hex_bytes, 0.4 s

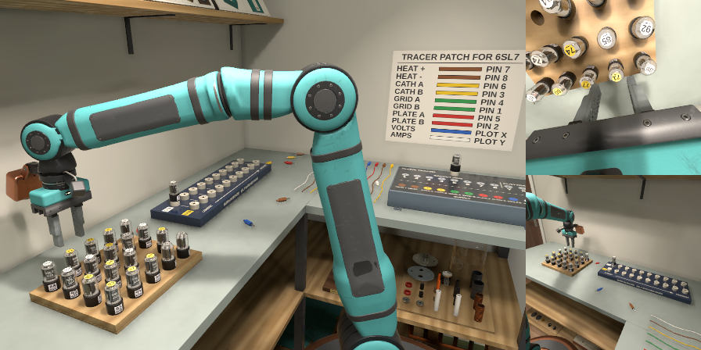R -436 397 756, -2 100 0, -45 -1 -90, 42. Base. Camera 514, 0 33 95, 100 2 0

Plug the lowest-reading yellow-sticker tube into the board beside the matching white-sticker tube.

8048208078008008009E8800800800
